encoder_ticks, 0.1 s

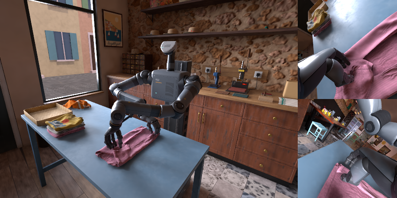R joints 48 53 -74 131 70 -30 -14, 361 84 34, -1 33 -94, -5 94 33, 34, tips 17 22 124, 26 72 124, 6 72 125, -15 70 121. L joints 62 17 -42 63 65 -87 -44, 644 22 44, -1 32 -95, -3 95 32, 35, tips 17 -21 124, 26 -72 125, 6 -72 125, -15 -71 121. Torso joints 597. Base. Camera 1138 623 562, -76 -58 -30, -61 79 2
2596,2651,1207,3534,2843,1703,1891,34,17,22,124,26,72,124,6,72,125,-15,70,121,2751,2241,1572,2761,2791,1063,1549,35,17,-21,124,26,-72,125,6,-72,125,-15,-71,121,597,0,0,2048

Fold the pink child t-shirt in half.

2607,2648,1205,3539,2818,1668,1923,34,17,21,124,26,73,125,6,72,124,-15,72,121,2742,2243,1585,2766,2802,1076,1540,34,17,-21,123,26,-72,125,6,-72,125,-15,-71,121,597,0,0,2048
